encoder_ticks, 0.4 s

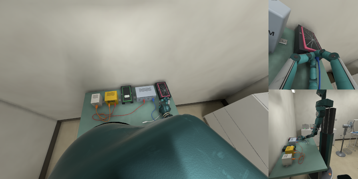R joints 100 18 48 82 -82 -21, 208 -503 43, 58 -80 -16, -80 -59 10, 0, tips 0 -2 149, 10 6 151, -8 5 150. Torso joints 721. Base. Head -38 57. Camera 83 -41 783, 43 -34 -84, -61 -79 0
3181,2257,2593,2977,1115,1805,0,0,-2,149,10,6,151,-8,5,150,721,0,0,2048,1617,2697

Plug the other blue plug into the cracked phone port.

3185,2254,2602,2974,1110,1808,7,0,8,142,-9,-5,137,10,-6,137,721,0,0,2048,1617,2697
